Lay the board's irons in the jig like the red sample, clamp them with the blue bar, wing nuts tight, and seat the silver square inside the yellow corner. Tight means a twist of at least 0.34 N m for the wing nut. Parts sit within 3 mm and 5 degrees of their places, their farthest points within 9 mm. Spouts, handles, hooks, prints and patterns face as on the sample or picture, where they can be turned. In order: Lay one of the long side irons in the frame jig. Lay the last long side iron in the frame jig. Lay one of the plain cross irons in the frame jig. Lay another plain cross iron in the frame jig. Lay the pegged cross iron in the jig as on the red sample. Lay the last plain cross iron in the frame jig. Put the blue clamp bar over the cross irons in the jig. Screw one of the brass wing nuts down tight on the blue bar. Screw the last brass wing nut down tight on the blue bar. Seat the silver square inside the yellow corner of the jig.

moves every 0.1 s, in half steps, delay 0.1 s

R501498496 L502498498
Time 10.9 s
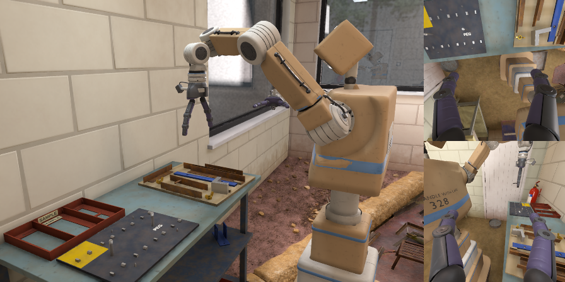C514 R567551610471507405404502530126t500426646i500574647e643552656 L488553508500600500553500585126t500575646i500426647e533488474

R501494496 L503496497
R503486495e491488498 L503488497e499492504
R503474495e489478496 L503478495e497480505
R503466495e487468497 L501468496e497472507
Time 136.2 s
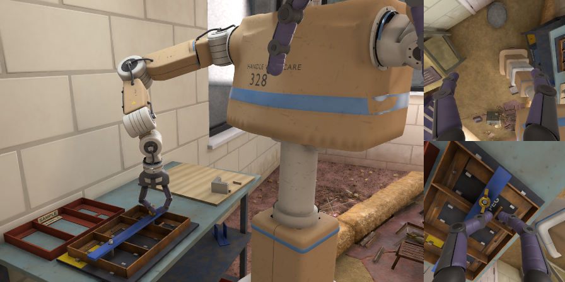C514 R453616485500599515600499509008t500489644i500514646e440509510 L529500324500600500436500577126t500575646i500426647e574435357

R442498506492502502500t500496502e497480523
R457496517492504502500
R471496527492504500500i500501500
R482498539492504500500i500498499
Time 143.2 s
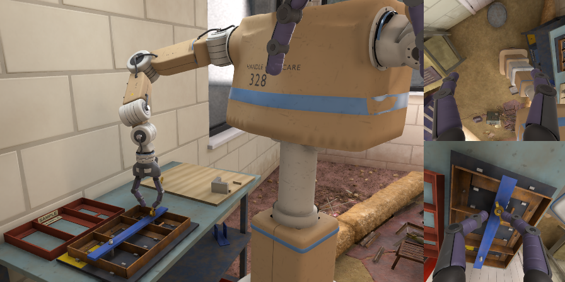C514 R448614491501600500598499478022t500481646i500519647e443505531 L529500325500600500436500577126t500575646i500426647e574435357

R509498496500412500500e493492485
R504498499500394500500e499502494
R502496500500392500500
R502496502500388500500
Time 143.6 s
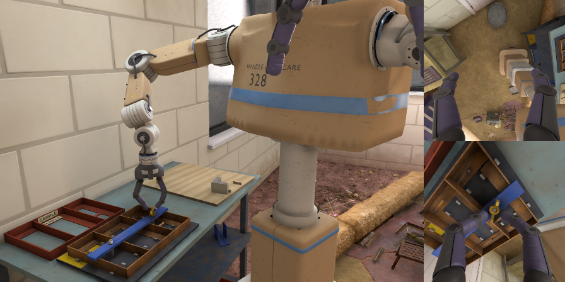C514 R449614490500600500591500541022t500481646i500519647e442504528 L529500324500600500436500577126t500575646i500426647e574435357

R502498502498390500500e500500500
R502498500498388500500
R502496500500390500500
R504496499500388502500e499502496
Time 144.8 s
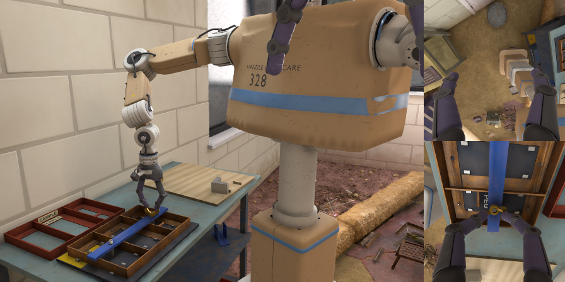C514 R449614491500600500410500543023t500480646i500520647e441503527 L529500324500600500436500577126t500575646i500426647e574435357

hold
Rt500500499
R502498500500506500500
R504498499500512500500
R504496499500518500500
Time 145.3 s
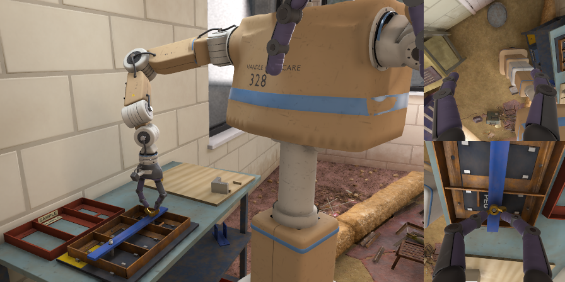C514 R449614491500600500410500544022t500480646i500519647e441503527 L529500324500600500436500577126t500575646i500426647e574435357

R504496499500522500500
R502496502500528500500t500500501
R502496502500532500500i500501500
R502496502500536500500
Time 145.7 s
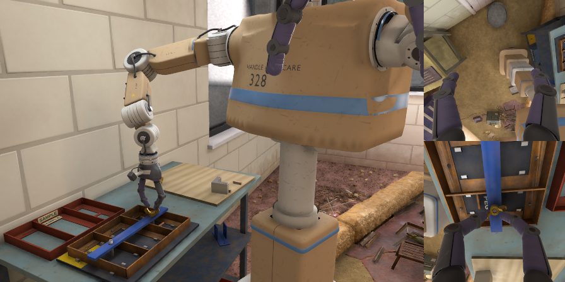C514 R449614490500600500419500559021t500480646i500518647e441503527 L529500324500600500436500577126t500575646i500426647e574435357

R502496502500536502500
R502496500500536502500
R504496499500536500500
R502496502500534500500
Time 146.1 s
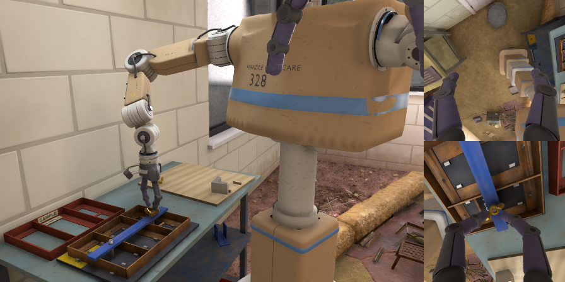C514 R449613490500600500438500578022t500480646i500519647e441504528 L529500324500600500436500577126t500575646i500426647e574435357

R502496502500534500500
R502496500500532500500
R502496500500530500500
R504496499500526500500
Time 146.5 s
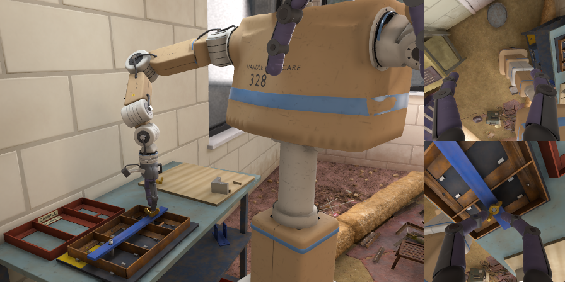C514 R449613491500600500460500592022t500480646i500519647e442504529 L529500324500600500436500577126t500575646i500426647e574435357

R504498499500522500500
R502498502500514500500
R502500502500508502500
R502510500500504502500
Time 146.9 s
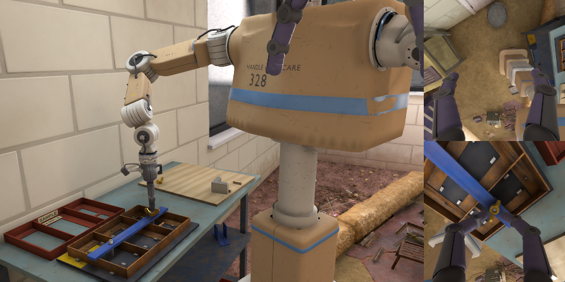C514 R449613490501600500476500597022t500480646i500519647e442505530 L529500324500600500436500577126t500575646i500426647e574435357

R504522499
R504522499e496508482
R502516502500508500500
R502506500498546500500
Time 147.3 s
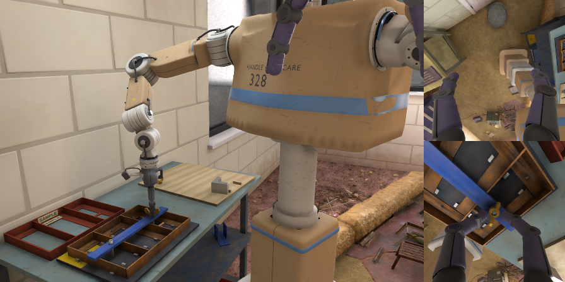C514 R449618491500600500478500597022t500480646i500519647e442507527 L529500324500600500436500577126t500575646i500426647e574435357

R502500500498588500500
R502496502500606500500
R502496502500610500500
R502498500500612500500
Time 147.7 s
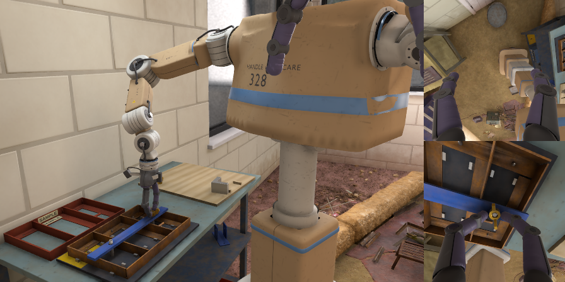C514 R449619490500600500531500595022t500480646i500519647e443509529 L529500324500600500436500577126t500575646i500426647e574435357

R502498500500610500500
R504496499500612500500e502506500
R504496499500612500500
R502498500500610500500
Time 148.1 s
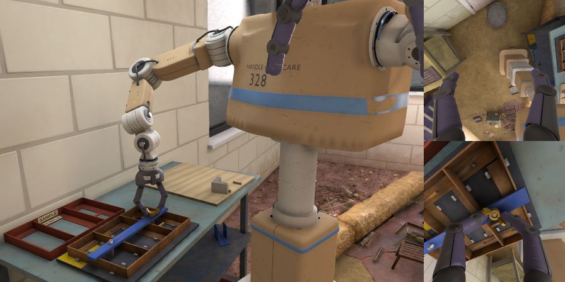C514 R449619490500600500592500539023t500480646i500519647e444511530 L529500324500600500436500577126t500575646i500426647e574435357

R502498502500608500500
R504496501500612500500t500501499
R504496499500614500500e502506498
R502498500500612500500i500499500
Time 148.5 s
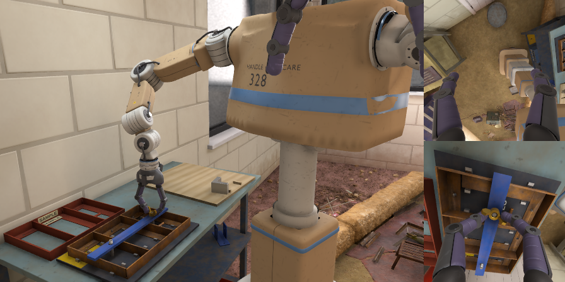C514 R449619490500600500591500459023t500480646i500519647e445512532 L529500324500600500436500577126t500575646i500426647e574435357

R502496500500608500500
R502496502500610500500
R502496502500608500500
R502496500500596500500t500502500
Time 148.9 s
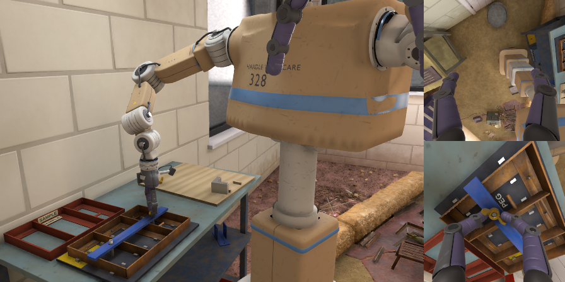C514 R449619490500600500530500404023t500480646i500519647e446514533 L529500324500600500436500577126t500575646i500426647e574435357

R504498499500586500500e499502496
R504498499500580500500i500499499
R502496500500578500500
R502496500500578500500
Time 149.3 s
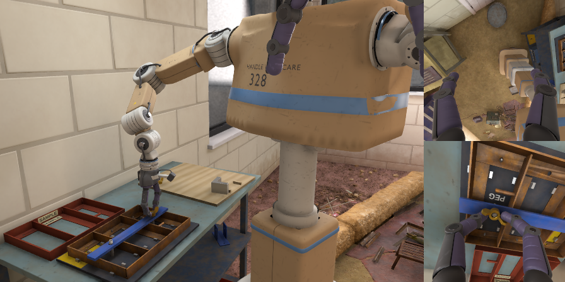C514 R449619490500600500463500407023t500480646i500519647e447515533 L529500324500600500436500577126t500575646i500426647e574435357

R502496500500578500500
R502496500500578500500
R504496499500578500500t500502499
R504496499500576502500i500498500
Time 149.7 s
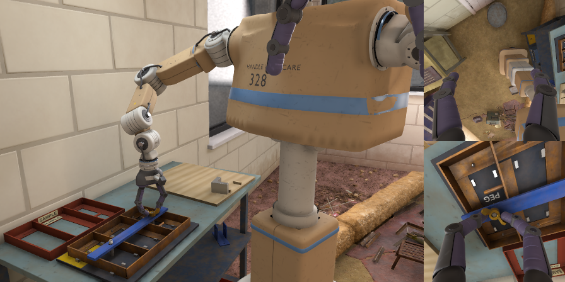C514 R449619490500600500418500443023t500480646i500520646e448516534 L529500324500600500436500577126t500575646i500426647e574435357

R502496500500568502500
R502496500500542500500
hold
hold
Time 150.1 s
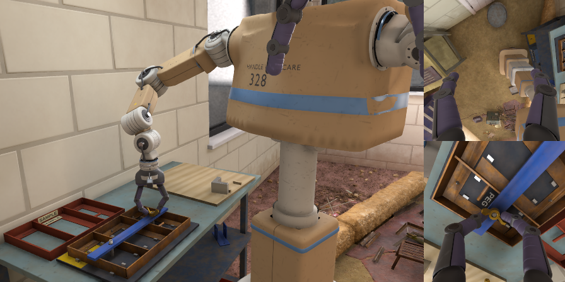C514 R449619490500600500401500487022t500480646i500519647e448517535 L529500324500600500436500577126t500575646i500426647e574435357

R504496499500500500500
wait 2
R502494500500484500500t500499499i500501499
R502492500500470500500t500498499i500502499e493490495
R502484502500468500500t500497500i500503500
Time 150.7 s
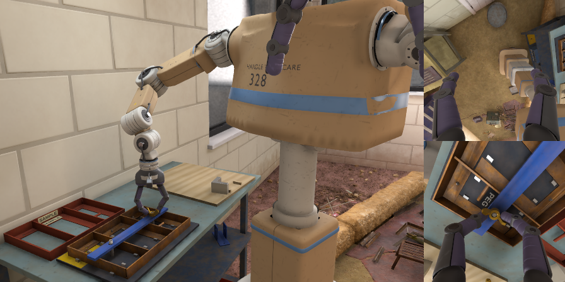C514 R449619490500600500401500483022t500480646i500519647e448517535 L529500324500600500436500577126t500575646i500426647e574435357

R502478502500470500500
R504474501500468500500
R502474500500460500500
R502484500500434500500
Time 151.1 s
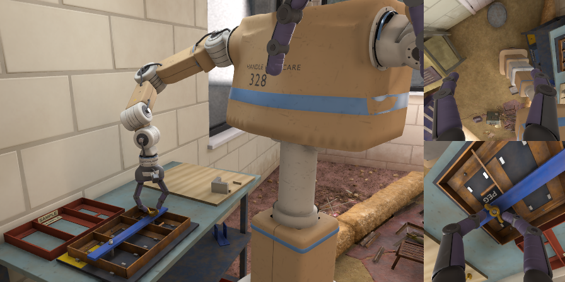C514 R449615490500600500408500460027t500478646i500522646e447514535 L529500324500600500436500577126t500575646i500426647e574435357

R502494500500404500500
R502496500500390500500
R502496502500388500500
R502498502500388500500e494494491
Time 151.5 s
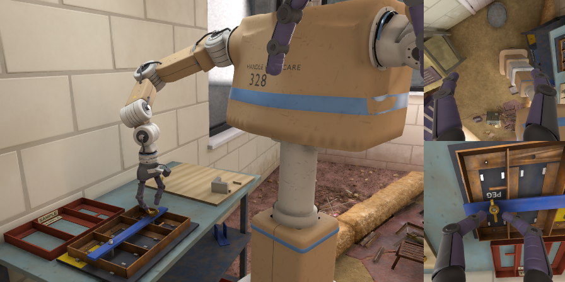C514 R449613490500600500450500413028t500477646i500522646e447513535 L529500324500600500436500577126t500575646i500426647e574435357

R504498499500390500500
R504496499500390500500
R504496499500388500500
R502498502500388500500
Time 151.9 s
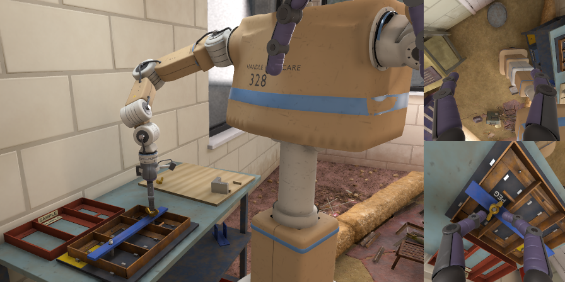C514 R449613490500600500532500405028t500477646i500522646e446512535 L529500324500600500436500577126t500575646i500426647e574435357

R502498500500392500500e494494491
R502496500500390500500
R502496500500388500500
R502498502500388500500
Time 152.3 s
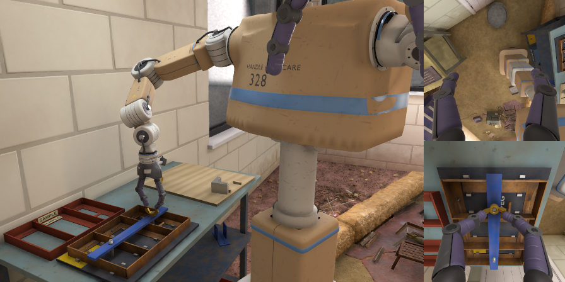C514 R449613490501600500591500459028t500477646i500522646e445510534 L529500324500600500436500577126t500575646i500426647e574435357

R502498502498388502500e494490493
R502496500498388500500
R502496500500396500500
R504498501500438500500
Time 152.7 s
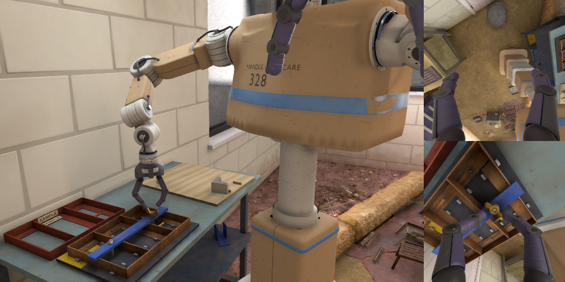C514 R449613490500600500591500542028t500477646i500522646e444509533 L529500324500600500436500577126t500575646i500426647e574435357

R504498501500478500500
hold
R502496500500500502500
hold
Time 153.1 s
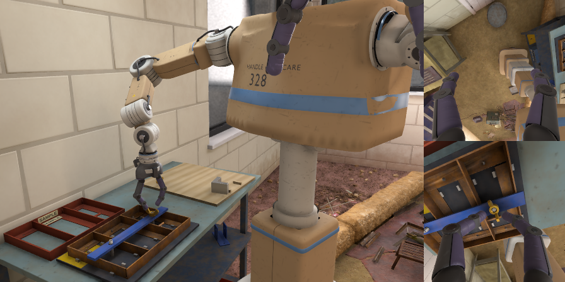C514 R449613491501600500576500566028t500477646i500522646e444508533 L529500324500600500436500577126t500575646i500426647e574435357

R502496500500500500500
hold
hold
R502512500500514500500
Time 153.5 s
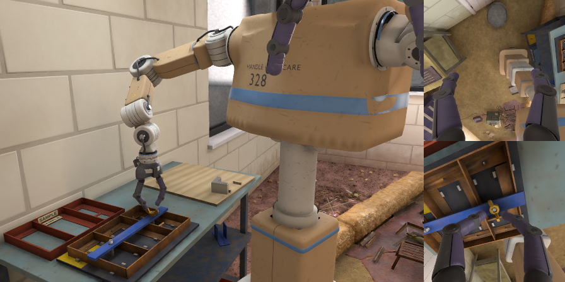C514 R449613490500600500575500566028t500477646i500522646e444508533 L529500324500600500436500577126t500575646i500426647e574435357

R502526500500528500500t500508498i500488496
R504524499500532500500t500503500i500497500
R504516501500536500500t500511496i500484494
R502506502500550502500t500498501i500503501
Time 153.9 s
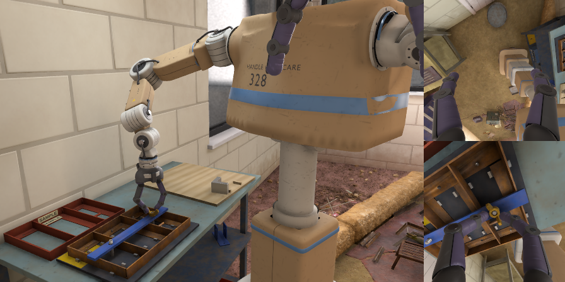C514 R449617490501600500585499552017t500482645i500515645e445511531 L529500324500600500436500577126t500575646i500426647e574435357

R502500500500568502500i500505502
R502498500500578500500i500507503
R502498500500578500500t500497502i500506503
R502498502500578500500
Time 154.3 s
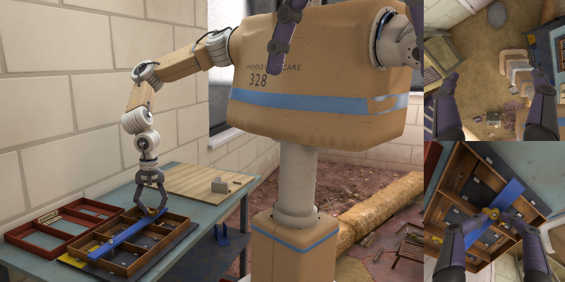C514 R449618490500600500600500508020t500481645i500518646e445513532 L529500324500600500436500577126t500575646i500426647e574435357

R502498502500578502500t500498501e500500500
R502498502500580502500
R502498500500578500500i500501500
R502498502500578500500
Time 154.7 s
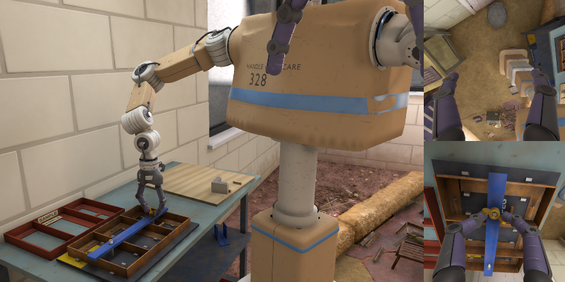C514 R449618490500600500587500451025t500480647i500521648e446513533 L529500324500600500436500577126t500575646i500426647e574435357

R502496502500578500500
R502496502500580500500i500500499
R502498500500578500500t500500499
R502498500500576500500i500499499
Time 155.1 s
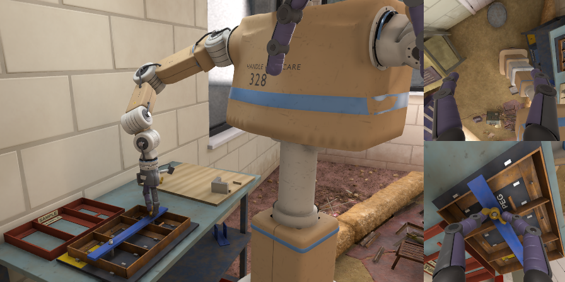C514 R449618491500600500544500410025t500479647i500521647e447515534 L529500324500600500436500577126t500575646i500426647e574435357

R504496499500578500500i500498500
R504496499500580502500t500501499i500498499e498500498
R502496500500580502500t500507498i500489497
R502496500500578500500t500510497i500486495
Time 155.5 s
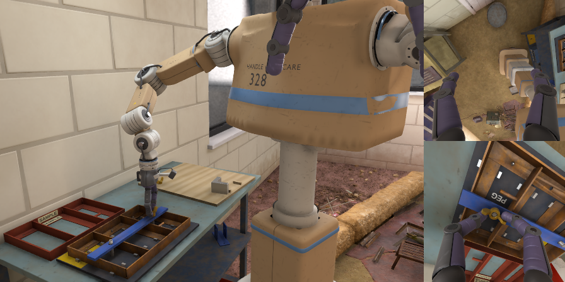C514 R449619491500600500487500401025t500479646i500520647e447516534 L529500324500600500436500577126t500575646i500426647e574435357

R502496502500578500500t500508498i500489496
R502496502500578500500i500493498
R502496502500578500500t500502500i500496499
R502496500500578502500t500501500i500498500
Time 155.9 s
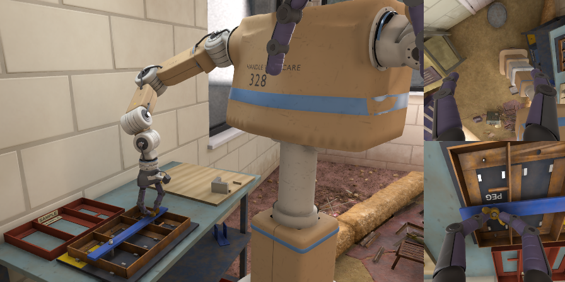C514 R449619490500600500434501425015t500484645i500516645e448517535 L529500324500600500436500577126t500575646i500426647e574435357

R504496499500578502500
R504496499498580500500
R502498502498576500500t500502500i500497499
R502498500500546500500e497498497
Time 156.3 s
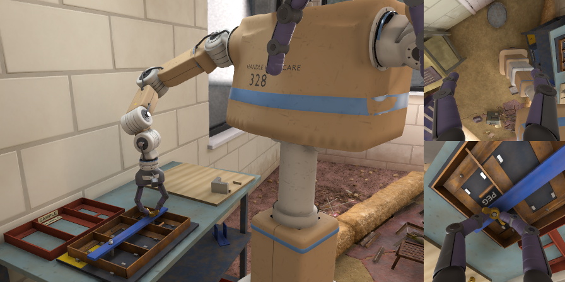C514 R449618490500600500403500475017t500483645i500516646e449518536 L529500324500600500436500577126t500575646i500426647e574435357

Rt500501500i500498500
Ri500499500
hold
R502496500500498500500t500501500
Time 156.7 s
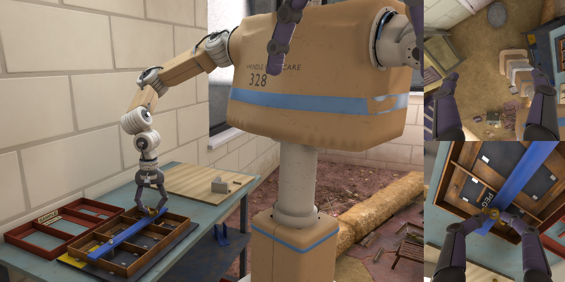C514 R449618491500600500400500495017t500483646i500517646e449518536 L529500324500600500436500577126t500575646i500426647e574435357

R502496500500486500500t500501500i500499500
R502492500500472500500t500499500i500501500
R502484500500468500500t500497500i500504500
R504478501500470502500t500495500i500505500
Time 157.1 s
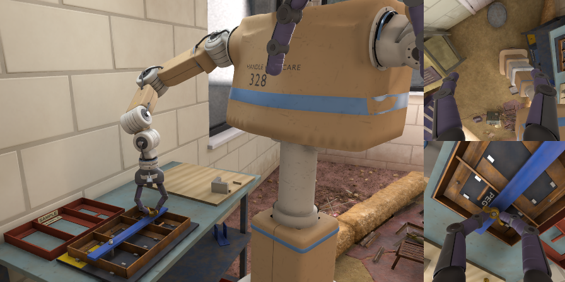C514 R449618490500600500402500481017t500483646i500517646e449518536 L529500324500600500436500577126t500575646i500426647e574435357

R504476501500468502500
R502476502500460500500
R502484502500432500500t500499500
R502492500500404500500i500501500
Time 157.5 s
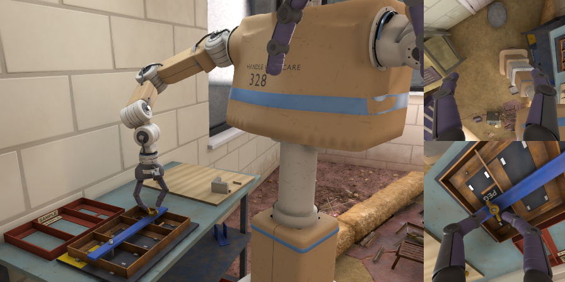C514 R449613491500600500412500453026t500478646i500521646e448515537 L529500324500600500436500577126t500575646i500426647e574435357

R502496500500392500500
R504498499500390500500
R504498499500388500500e492492490
R504498499500388500500
